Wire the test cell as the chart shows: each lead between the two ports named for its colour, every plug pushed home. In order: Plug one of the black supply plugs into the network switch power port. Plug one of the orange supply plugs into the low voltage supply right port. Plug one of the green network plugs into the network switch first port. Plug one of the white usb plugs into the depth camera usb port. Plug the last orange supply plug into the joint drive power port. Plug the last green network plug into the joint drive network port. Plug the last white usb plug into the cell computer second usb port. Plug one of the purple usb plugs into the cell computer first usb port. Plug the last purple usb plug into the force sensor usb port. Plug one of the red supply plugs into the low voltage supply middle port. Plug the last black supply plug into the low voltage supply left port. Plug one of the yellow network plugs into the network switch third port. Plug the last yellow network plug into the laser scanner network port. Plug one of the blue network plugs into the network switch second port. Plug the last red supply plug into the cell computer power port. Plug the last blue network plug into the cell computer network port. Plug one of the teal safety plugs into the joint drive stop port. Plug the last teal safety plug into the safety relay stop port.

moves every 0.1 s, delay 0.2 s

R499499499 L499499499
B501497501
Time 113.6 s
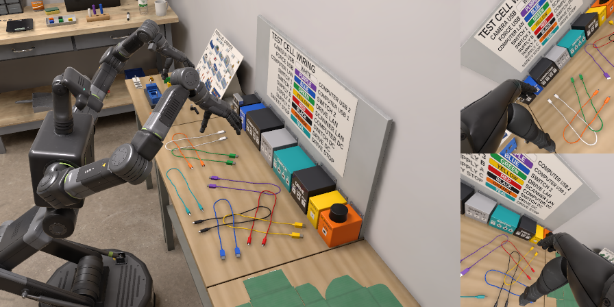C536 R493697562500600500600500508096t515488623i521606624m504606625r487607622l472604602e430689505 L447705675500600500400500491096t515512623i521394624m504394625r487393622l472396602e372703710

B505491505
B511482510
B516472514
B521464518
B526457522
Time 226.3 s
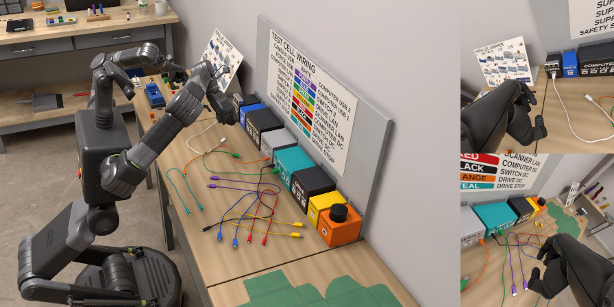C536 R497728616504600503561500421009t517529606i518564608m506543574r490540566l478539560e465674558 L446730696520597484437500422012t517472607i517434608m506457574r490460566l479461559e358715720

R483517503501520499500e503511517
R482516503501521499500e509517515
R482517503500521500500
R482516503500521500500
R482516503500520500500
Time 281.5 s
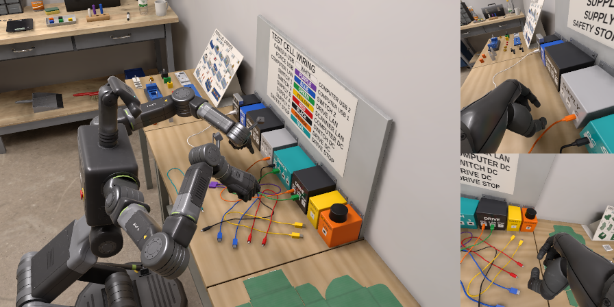C536 R512730519505597526599500483008t518530607i518564608m507543574r490541566l478539560e460712441 L522764627542589520542500409012t515472624i515434626m507457574r490460566l479461559e455718646

L499499499t500521502i499477502
Lt500532500i500467499
Lt500532497i501471496
hold
Lm500500501
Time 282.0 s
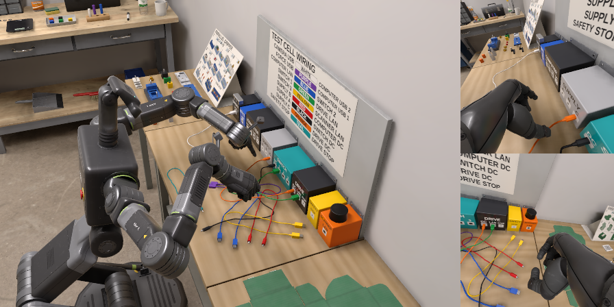C536 R512730518505597526599500483008t518530607i518564608m507543574r490541566l478539560e460712441 L522764627542589520542500409058t515502626i514401626m507457574r490460566l479461559e455718645

hold
hold
L496499501500503500500t500497501i500505501
L493500501499506501500t500491501i500510501e496493507
L490502502499510502500t501489501i500511500e492488513
L487503502499512503500t500488500e490489516
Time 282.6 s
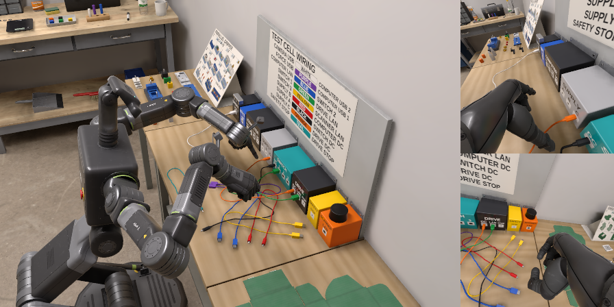C536 R512730518505597526599500483008t518530607i518564608m507543574r490541566l478539560e460712441 L521764627542589519540500408066t515510624i515402626m507457575r490460566l479461559e454717647

L485504502499514504500t500491496i500507491
L485503502499515505500t500490490i500511483
L485504502499515505500t501488483i501511483
L485503502499515504500t501490486i501509490
L485503501499515504500t501489491i502510497
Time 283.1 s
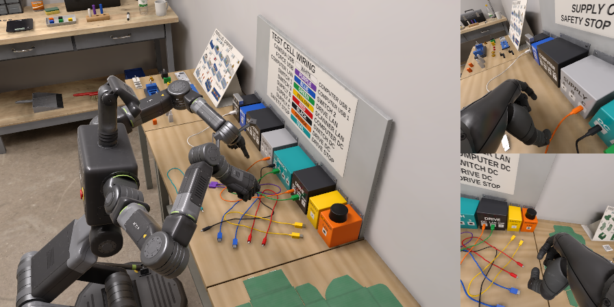C536 R512730519505597526599500483008t518530607i518564608m507543574r490541566l478539560e460712441 L515766627540591508519501402038t515491618i515420614m507457575r490460566l479461559e449714656

L485503501499515504500t501489497i501505500
L485504501500515504500t500493499i500505500
L485504502500515504500t500498500i500504500e487496516
L486504502500515504500
L486503502501515504500t500501500
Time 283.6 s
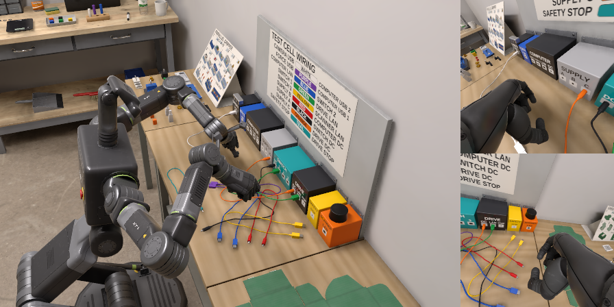C536 R512730519505597526599500483008t518530607i518564608m507543574r490541566l478539560e460712441 L508768627534594498493500400017t517476606i517430608m507457575r490460566l479461559e443714665

L485503501501515504500t500497500
L485504501501515504500t500499499i500502499
L485504501501515504500t500494498i501507498m500500498r500500498l500500499
L486504501501515504500t500500499i500501500m499500500r500500501l500500501
L486503501501515503500t501495499i501503499m500500498r500500499l500500499
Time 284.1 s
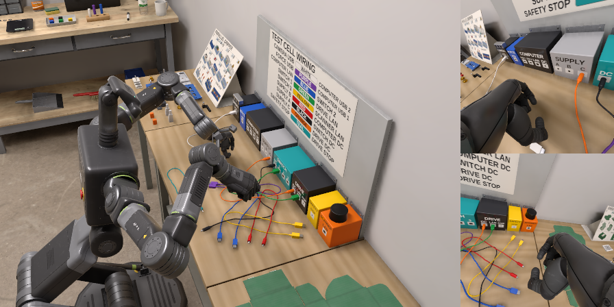C536 R512730519505597526599500483008t518530607i518564608m507543574r490541566l478539560e460713441 L501771627526596491468500405015t517475606i517434607m507457574r490460566l479461559e436714672

L486504501501515503500t500500501i499496501m500500501r500500501l500500501
L485504501502515503500
L485504501502515504500t500502501
L485504501502515503500
L486504501502514503500
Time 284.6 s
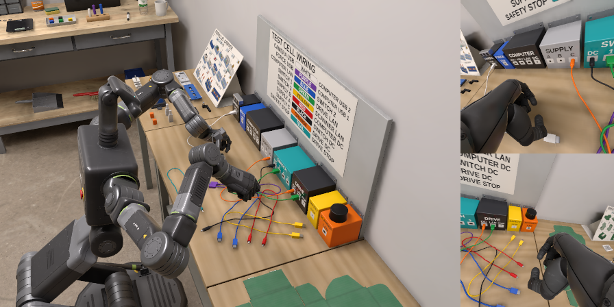C536 R512730519505597526599500483008t518530607i518564608m507543574r490541566l478539560e460713441 L494773627518598488444500417012t517472606i517434607m506457574r490460566l479461559e429715678

L486504500503515503500
L485504500503515503500
L485503501503515503500
L486503501502514502500
L489503500502512502500
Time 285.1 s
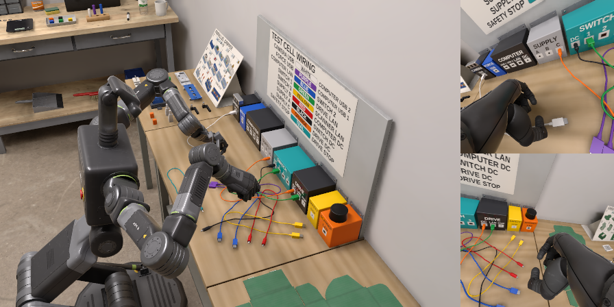C536 R512730519505597526599500483008t518530607i518564608m507543574r490541566l478539560e460713441 L487776627510599489425500434013t517473606i517433607m506457574r490460566l479461560e422716683

L491502500502508501500
L495501500501504501500
hold
hold
hold
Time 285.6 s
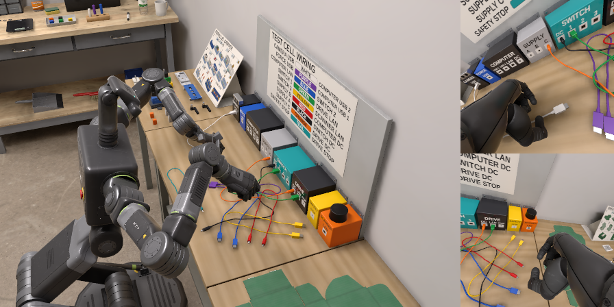C536 R512730519505597526599500483008t518530607i518564608m507543574r490541566l478539560e460713441 L483777627506599491416500446013t517473606i517433607m506457574r490460566l479461560e419716685

L500503498500501500500
L502509496500502500500
L506517492500504500500
L508522490500505499500
L507522491500504499500e512510494
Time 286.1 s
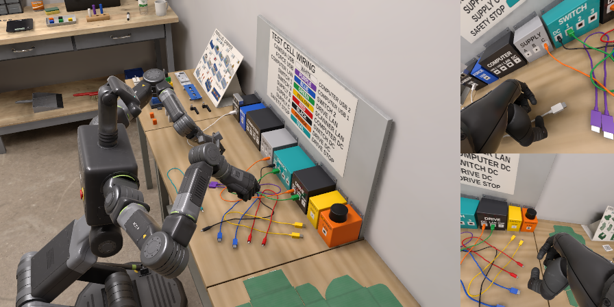C536 R512730519505597526599500483008t518530607i518564608m507543574r490541566l478539560e460713441 L485780626505599491415500448013t517473606i517433607m506457574r490460566l479461560e421718684

L505519493500503499500
L503515495
L500513497
L500509498
L499506499
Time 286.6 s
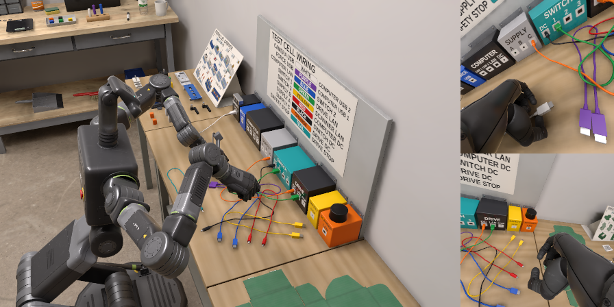C536 R512730519505597526599500483008t518530607i518564608m507543574r490541566l478539560e460713441 L487790622505599491412500452013t517473606i517433607m506457574r490460566l479461560e426723682

hold
hold
L499500501t500498500i500502500
Lt500495500i500505500
hold
Li500505500
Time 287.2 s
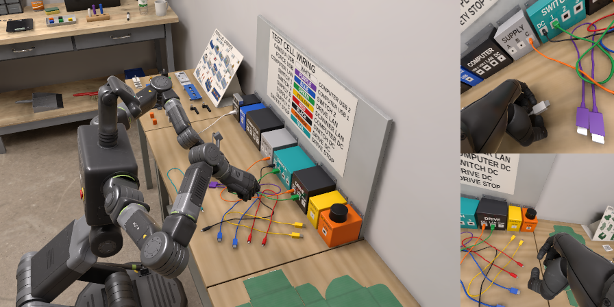C536 R512730519505597526599500483008t518530607i518564608m507543574r490541566l478539560e460713441 L488791622505599491412500452011t517472606i518435607m506457574r490460566l479461560e426724682

Li500505500
Lt500499500
Lt500502500i500501500
Lt501494497i501507496m500500498r500500499l500500499
Lt502485492i503514491m500500497r500500497l501500497
Lt503479489i504518488m500500497
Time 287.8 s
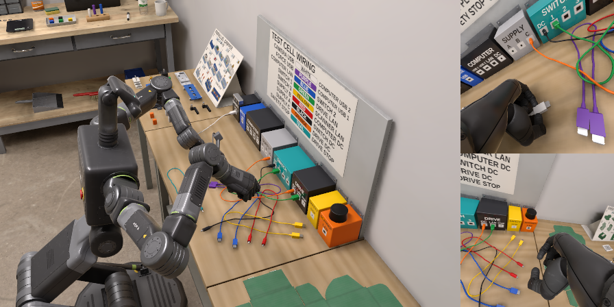C536 R512730519505597526599500483008t518530607i518564608m507543574r490541566l478539560e460713441 L488791622506599491412501452006t517469606i518440608m506457574r490460566l479461560e426724682

Lm500500497r500500497
L499498500t503478488i504521487m500500497r500500497l501500498
L499496500m500500497l500500498
L499491501t502478487m500500497r500500497l500500498
L499485501t502478486i505521485m500500497r500500497l500500498
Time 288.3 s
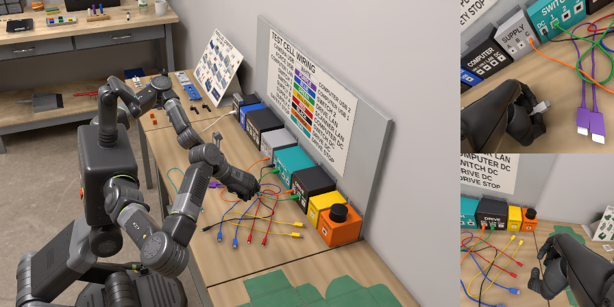C536 R512730519505597526599500483008t518530607i518564608m507543574r490541566l478539560e460713441 L487791622505599491412500452003t518467606i518441608m507457569r490460562l479461556e426724682

L499478500
L499474500m500500497r500499497l500499498e497484499
L499476500
L499482501
L499490500m500499499r500499499l500499499
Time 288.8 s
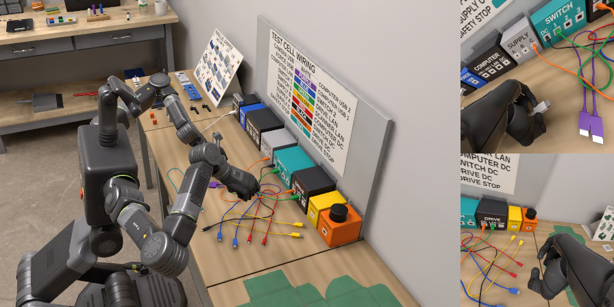C536 R512730519505597526599500483008t518530607i518564608m507543574r490541566l478539560e460712441 L488783622506599491412501452003t518467607i518441608m507457565r490460558l479460553e425718682

hold
L499498500
Lm500499499r499499499l500499499
hold
L499499503499498500500
L501499508499495500500
